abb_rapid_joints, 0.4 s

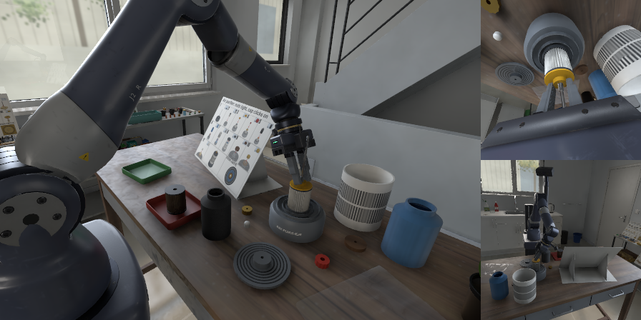R joints -5 48 69 -30 71 -67, 583 -54 150, -5 -47 -88, 99 -10 0, 24. Torso joints 570. Base. Camera 104 -372 438, 59 70 -40, 77 -64 3
MoveAbsJ [-5.5,48.3,69.3,-29.6,71.1,-66.6], vmax, fine, tool0;
g_MoveTo 24.2;
Set_torso [569.8];
Set_base [0.0,0.0,0.0];

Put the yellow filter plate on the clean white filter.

MoveAbsJ [-5.5,48.3,69.4,-29.7,70.9,-67.0], vmax, fine, tool0;
g_MoveTo 42.2;
Set_base [0.1,0.0,0.0];
